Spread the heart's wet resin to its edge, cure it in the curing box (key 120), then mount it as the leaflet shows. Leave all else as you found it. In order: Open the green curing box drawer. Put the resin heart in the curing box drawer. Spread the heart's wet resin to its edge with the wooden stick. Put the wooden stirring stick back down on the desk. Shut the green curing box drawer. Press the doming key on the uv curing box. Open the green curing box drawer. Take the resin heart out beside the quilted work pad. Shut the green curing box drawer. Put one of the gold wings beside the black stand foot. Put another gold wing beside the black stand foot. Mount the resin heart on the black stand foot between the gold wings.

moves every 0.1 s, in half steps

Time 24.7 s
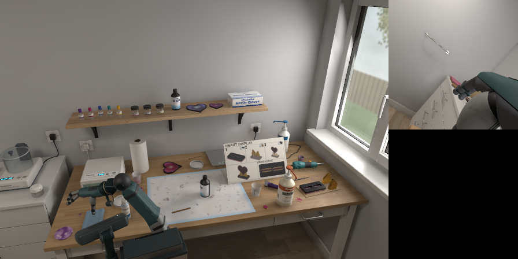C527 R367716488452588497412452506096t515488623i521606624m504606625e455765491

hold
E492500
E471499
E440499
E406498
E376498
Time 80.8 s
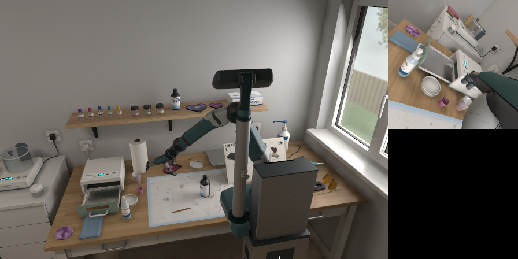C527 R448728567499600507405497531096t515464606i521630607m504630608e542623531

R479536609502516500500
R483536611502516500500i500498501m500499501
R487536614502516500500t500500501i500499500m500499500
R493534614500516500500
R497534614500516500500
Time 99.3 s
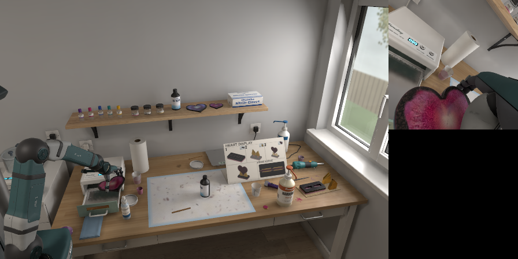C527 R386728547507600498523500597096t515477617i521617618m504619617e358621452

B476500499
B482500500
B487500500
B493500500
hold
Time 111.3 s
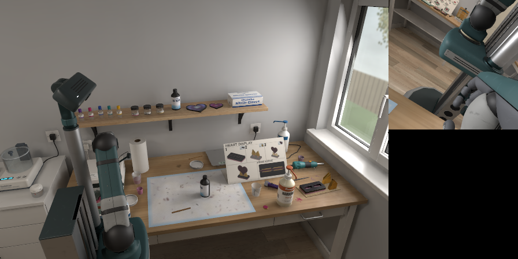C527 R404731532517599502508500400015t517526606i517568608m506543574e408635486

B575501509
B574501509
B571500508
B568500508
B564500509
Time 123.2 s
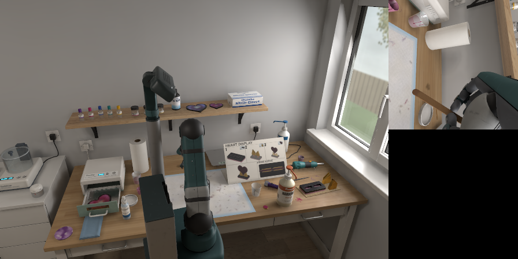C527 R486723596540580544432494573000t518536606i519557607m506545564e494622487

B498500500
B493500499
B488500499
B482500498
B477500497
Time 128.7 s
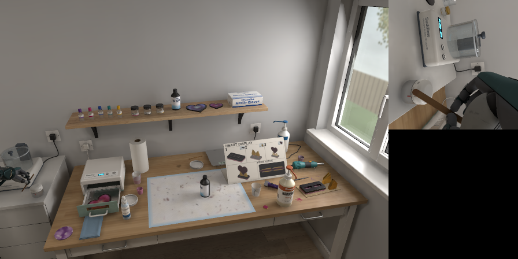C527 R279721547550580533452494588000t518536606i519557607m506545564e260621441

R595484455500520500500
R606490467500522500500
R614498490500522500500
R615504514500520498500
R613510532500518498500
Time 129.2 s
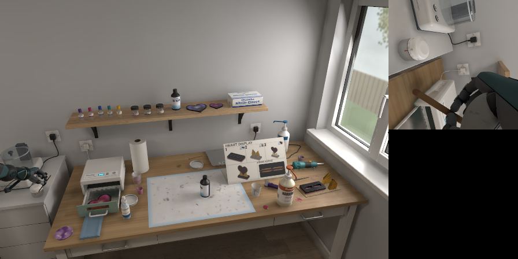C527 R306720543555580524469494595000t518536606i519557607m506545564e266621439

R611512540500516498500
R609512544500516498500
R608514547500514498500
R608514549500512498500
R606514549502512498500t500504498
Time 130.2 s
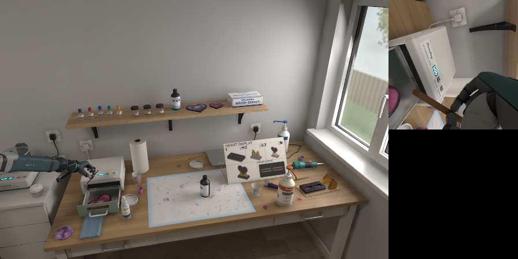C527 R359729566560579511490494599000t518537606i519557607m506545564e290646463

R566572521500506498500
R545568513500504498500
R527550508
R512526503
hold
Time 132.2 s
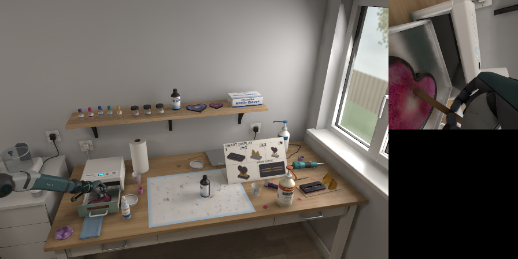C527 R366764569560580510494492600000t518537606i519557607m506545564e300672474

R500500502500502502500
R503502508502504504500
R505502516504506506500
R503504518506506506500
R499502516508506505500
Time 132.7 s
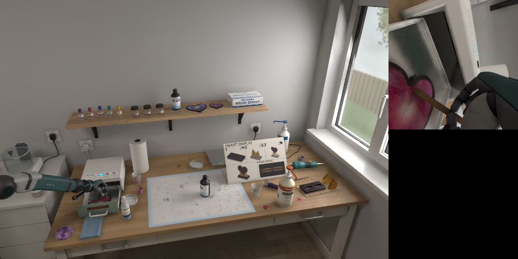C527 R366765572557582511498489599000t518537606i519557607m506545564e300675475

R497502512508506505500
R497502512509506507500
R501502512509506507500
R503502512510506505500
R507502512512506505500
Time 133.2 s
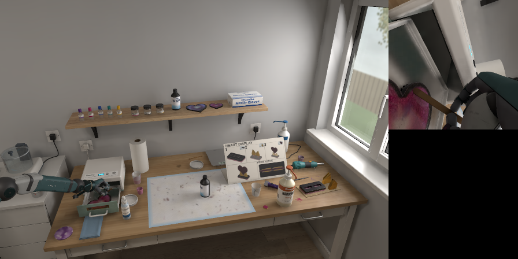C527 R366765575553584514505481598000t518537606i519557607m506545564e300678476

R509502511512508503500
R515502511514506503500
R519502511514506501500
R523502510512506499500
R527500508508504499500
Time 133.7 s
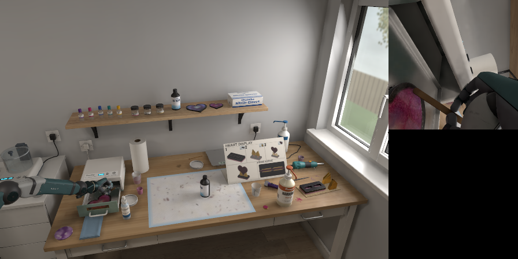C527 R371766578552583520511470595000t518537606i519557607m506545564e302683476

R530500502504504498500
R530498500
R520500499
R508498499500500498500
hold
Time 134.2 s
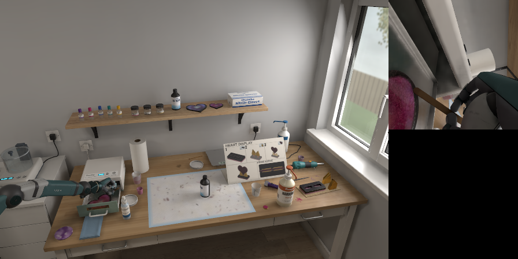C527 R376766578554582520512469595000t518537606i519557607m506545564e303687476

hold
hold
hold
R510498495496498496500
R521496488490498495500
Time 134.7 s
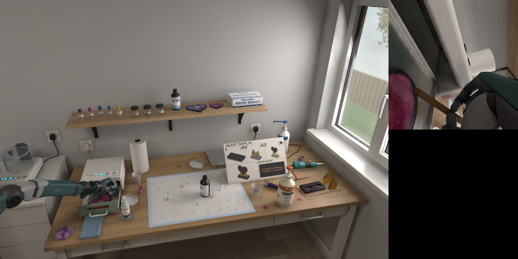C527 R377765578555581519510471595000t518537606i519557607m506545564e304687476

R525496484485496493500
R521496482483494491500
R513496481479492491500
R509496481477490494500
R507496479479490493500
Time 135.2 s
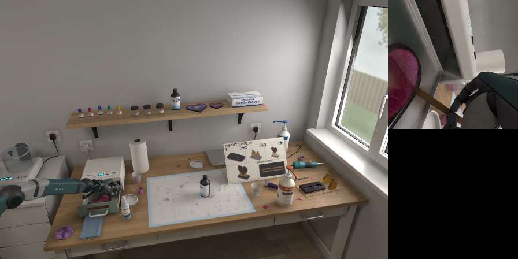C527 R381764573559580509502487599000t518537606i519557607m506545564e305687474

R503498480484492495500
R501498484490494497500
hold
hold
hold
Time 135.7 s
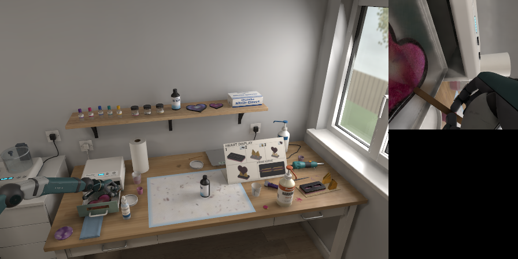C527 R381764570561579506499493600000t518537606i519557607m506545564e306685474

hold
hold
hold
R502500498
hold
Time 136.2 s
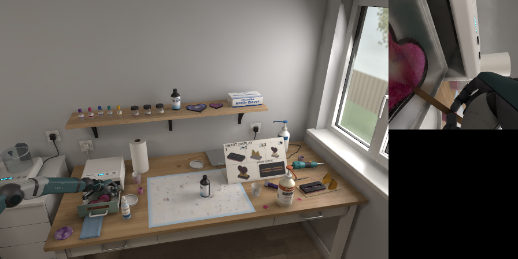C527 R382764570561579506499493600000t518537606i519557607m506545564e306685474

hold
R500500500
R500500498
R497498490496496496500
R495496482491490491500
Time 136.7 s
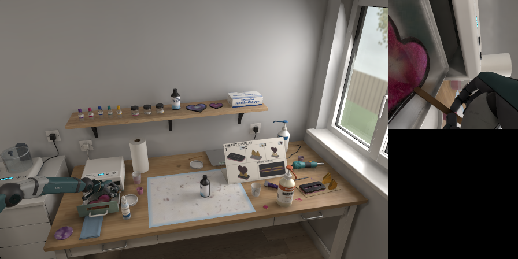C527 R381764569562578506497495600000t518537606i519557607m506545564e306684473

R492496478489488489500
R494498478489490489500
R495496480491490491500
R495496482491490491500
R495496484491490491500
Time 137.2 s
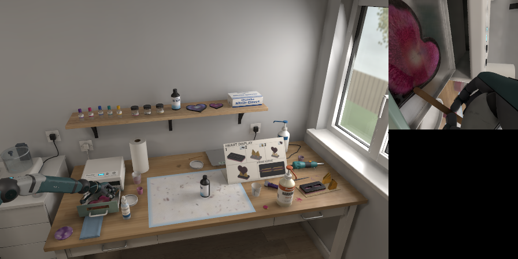C527 R380763564569572505488504599000t518537606i519557607m506545564e305677472

R497500486491490491500
R497498488491490491500
R495500490489488491500
R493498492489488489500
R493500492487488489500
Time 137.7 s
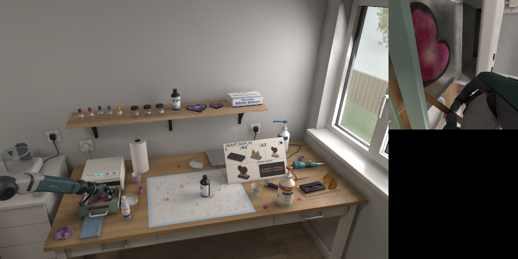C527 R379763562575566507479515597000t518537606i519557607m506545564e304673471

R498500494487488489500
R500500496489488491500
R496500498496496496500
R494500498502502502500
R490500499504504506500
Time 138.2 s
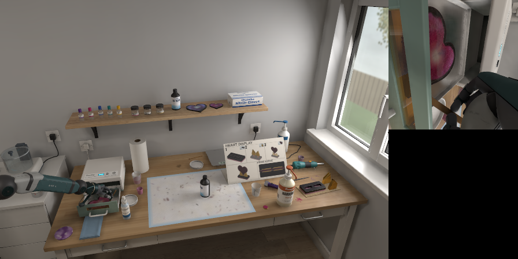C527 R378762561577564507475520595000t517537606i519557607m506545564e304672471

R488500499504504504500
R484500499
R484500497502500502500
R482500497502500502500
R480500497502500502500
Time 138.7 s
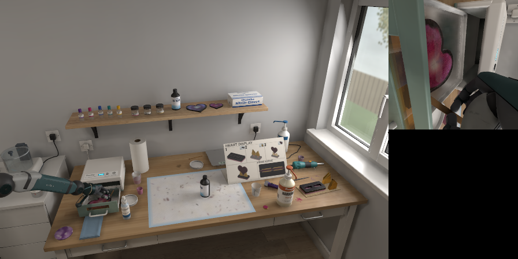C527 R373763561576565508475517595000t517537606i519557607m506545564e302670471

R478500498502500502500
R478500496
R476500496502500502500
R474500496502498502500
R472500496t502504498
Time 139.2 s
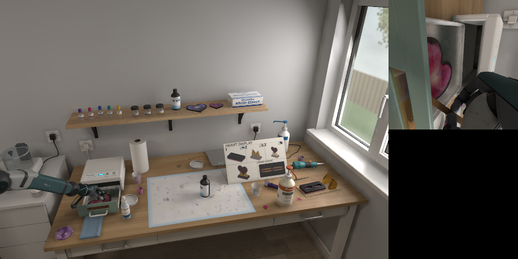C527 R367763560575566510474515596000t517537606i519557607m506545564e300666471

R470500496
R468500496502498502500
R468500496502500504500
R470500498504502506500
R470502500507504508500
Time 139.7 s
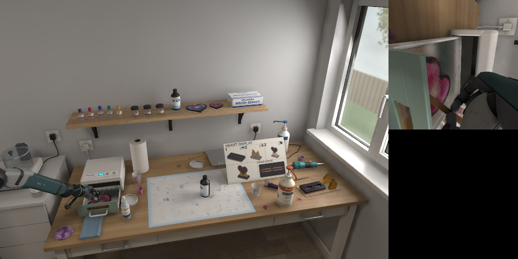C527 R359763559572568512474511596000t518537606i519557607m506545564e297662471

R472502504507506510500
R474500508509506511500
R479502512509508511500
R485502515509508511500
R491502513507506508500
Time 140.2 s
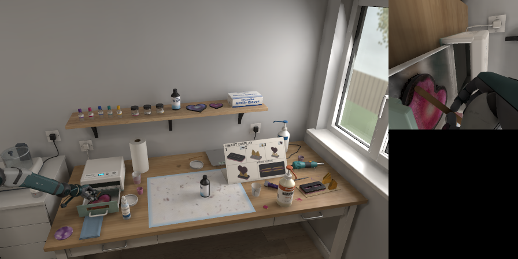C527 R354764562566574512479502598000t518537606i519557607m506545564e295661472

hold
hold
hold
R501502510505506508500
R503504520509512513500
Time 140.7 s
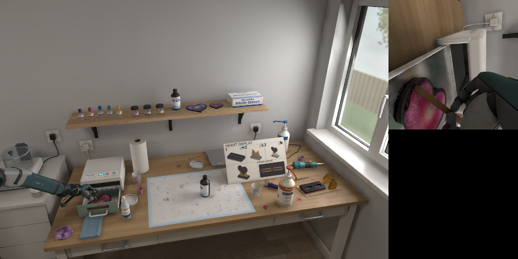C527 R353764563564576512483499598000t518537606i519557607m506545564e295662472

R508504524511514515500
R514504523509512511500
R518502521507510510500
R519502517507508508500
R521502513504506504500
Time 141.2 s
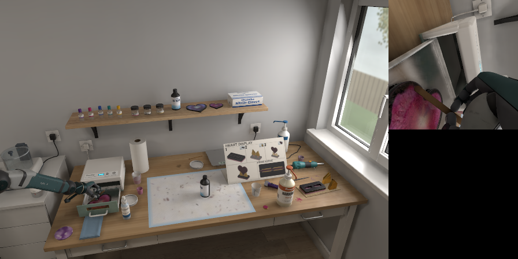C527 R357765569558581512492491599000t519537606i519557607m506545564e296668474

R523502510502504502500
R523500508502504502500
R520500503
R520498499500502498500
R520498499
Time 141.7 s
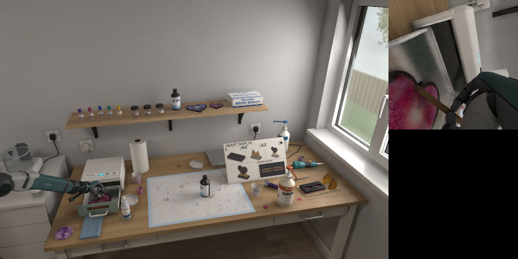C527 R362765570558581511495490599000t519537606i519557607m506545564e298672475

R516500499
R514500499
R514500501500502500500
R514500503
R510500501
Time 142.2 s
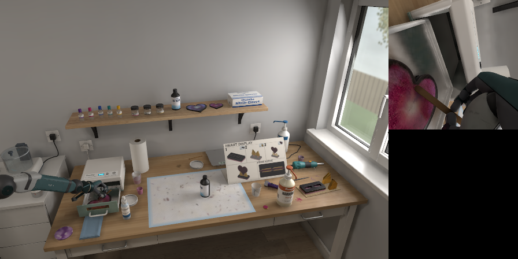C527 R366765570558581510496491599000t519537606i519557607m506545564e300674475

R504500500
hold
hold
R504488496500500498500
R508476493
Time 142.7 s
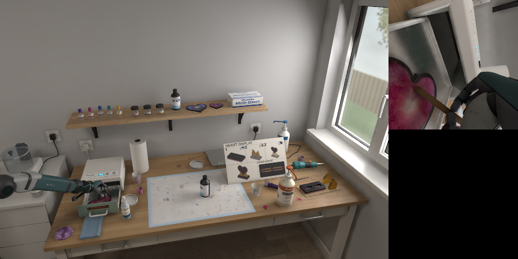C527 R367764570559580510496491599000t519537606i519557607m506545564e300674474

R508464493498500498500
R504464496
R502476498
hold
hold
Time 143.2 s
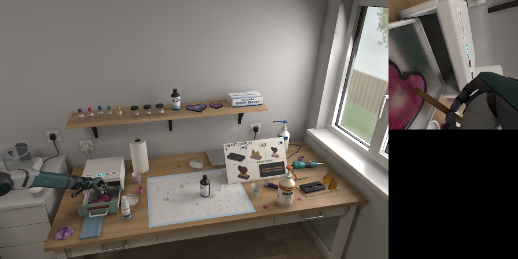C527 R368758569559580509496491600000t519537606i519557607m506545564e300669473

R500498500
R500498498t499504498
R504498496 B500500501
R506500494 B501500504
R505500492 B502500509
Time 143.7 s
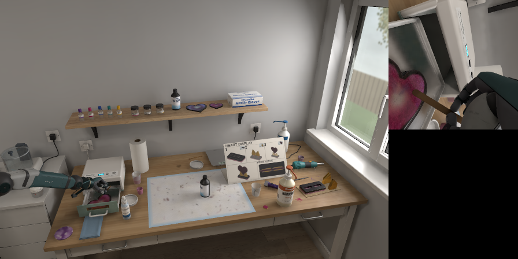C527 R367758569559580509496492600000t518537606i519557607m506545564e300669473

R505500492500502500500 B503500513
R507500488 B504500516
R515500481500504500500 B504500518
R521500475500504500500 B505500520
R527498471500506500500 B505500522
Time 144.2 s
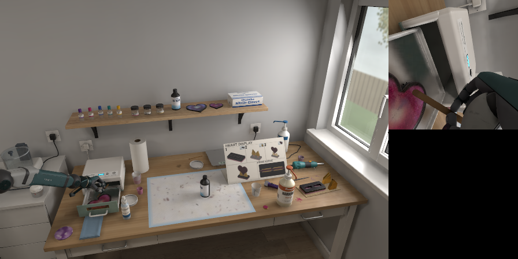C527 R363758572559580511492492599000t518537606i519557607m506545564e299668475

R532498468500508500500 B505500523
R536500464500508500500 B505500524
R537500463500508500500 B506500524
R542500462500508500500 B506500523
R542500460500508500500 B505500521
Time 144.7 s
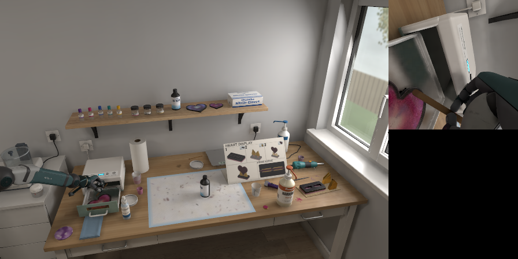C527 R361758574558580513491491599000t518537606i519557607m506545564e300665476

R543500459500508500500 B504500519
R539500463500508500500 B504500517
R539500468500508500500 B503500515
R535500472500508500500 B503500512
R529498475500506500500 B502500508
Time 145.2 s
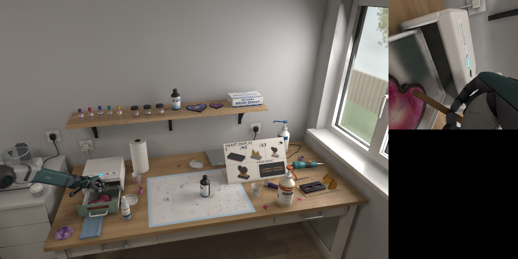C527 R363758572558580512492491599000t518537606i519557607m506545564e302663477

R527498479500506500500
R523500483
R518500486500504500500
R514500490
hold
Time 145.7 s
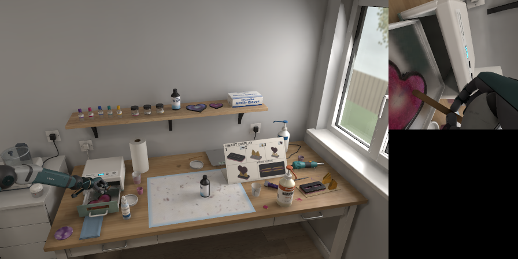C527 R368758569558581510495491599000t518537606i519557607m506545564e304663476

hold
hold
R511504508504504503500
R522508517505508507500
R533512527509512509500
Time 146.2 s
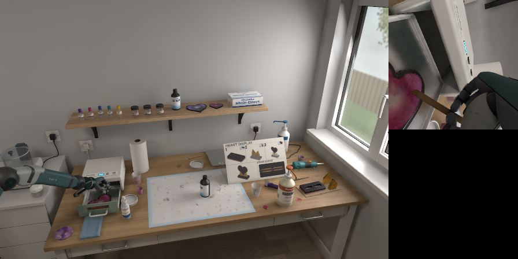C527 R371759571556582510499489599000t518537606i519557607m506545564e305666476

R538514530511514512500
R533518525511512510500
R524520517507508507500
R511520510506504503500
R504518503
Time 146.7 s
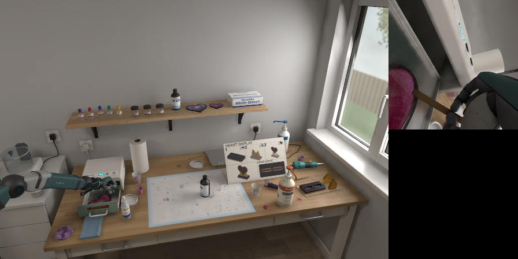C527 R377764576552585511508482598000t518537606i519557607m506545564e308677479

R500512500
hold
hold
hold
hold
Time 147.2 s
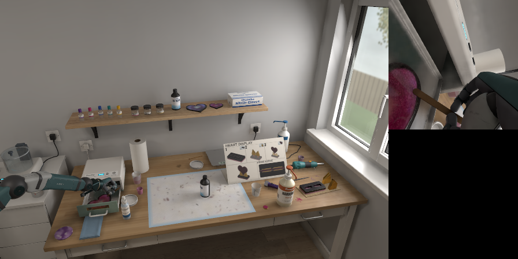C527 R377765576552585512508482598000t517537606i519557607m506545564e308678479

hold
R500498500
hold
hold
R498500500
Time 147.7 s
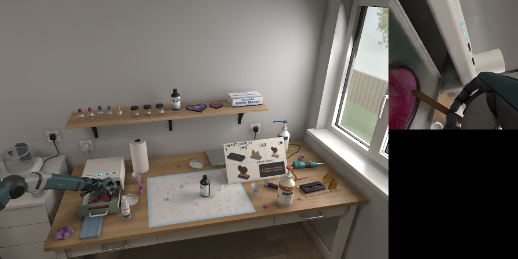C527 R376765576552585512508482598000t517537606i519557607m506545564e308678479

hold
R500500502
R503500506502502502500
R505502509504502503500
R507502509504504503500
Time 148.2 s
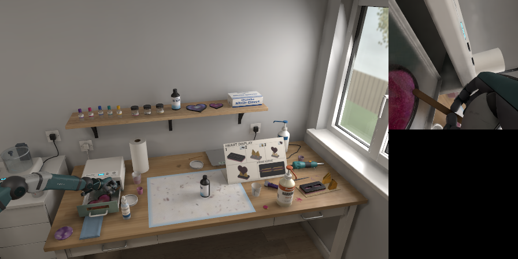C527 R377765578551585512509480598000t517537606i519557607m506545564e308679479

R509502507504504503500
R512500504502502500500
R514500500498500498500
R515498496496498497500
R513498492494498497500
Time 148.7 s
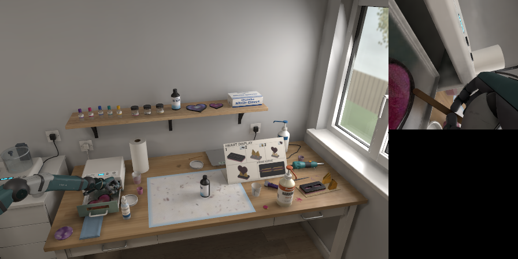C527 R380765578551585511510481598000t517537606i519557607m506545564e309682479

R510498487493496495500
R510496487493496495500
R508496485493496495500
R506496485495496495500
R504498482495496495500
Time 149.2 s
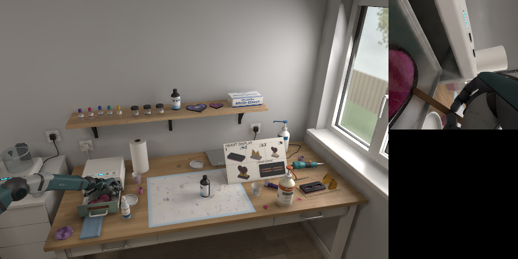C527 R382765574555583508505487599000t517537606i519557607m506545564e310680478

R502498482495496495500
R503500480495496495500
R502498482495496495500
R500498482494498497500
R500498484494498497500
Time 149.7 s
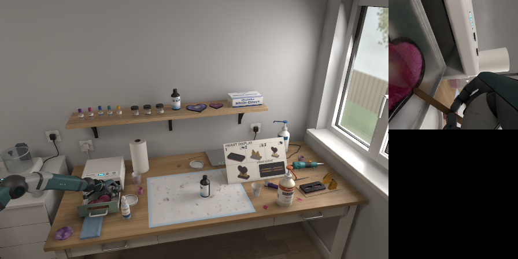C527 R382764570558581506502491600000t517537606i519557607m506545564e310676477

R500498486494498497500
R500500488494498497500
Rt501504498
hold
R500500500500500500500
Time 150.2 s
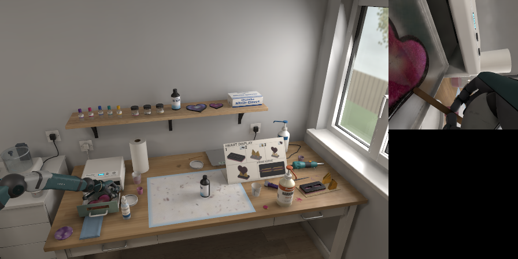C527 R383764568559581505500494600000t517537606i519557607m506545564e310674476

hold
R500500498
R501500492498500500500
R502498486496498499500
R502498486492498499500
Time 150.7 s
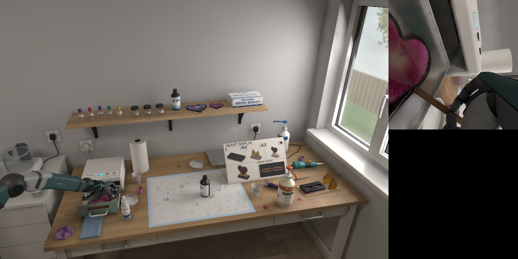C527 R383764566559581504500496600000t518537606i519557607m506545564e311673476

R502500488490496501500
R502502488488496500500
R502500488486494500500
R501500490486494502500
R501502492485494504500
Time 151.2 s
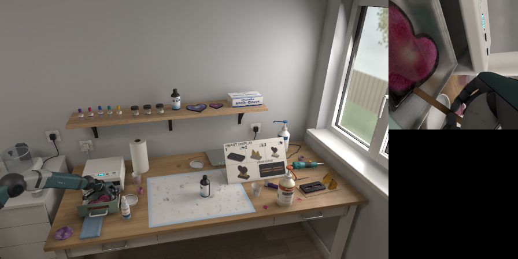C527 R383764563558581497495507600000t518537606i519557607m506545564e311673475

R503504492485494504500
R503504494485494504500
R503504496485494504500
R501504496485492504500
R500502498488494502500
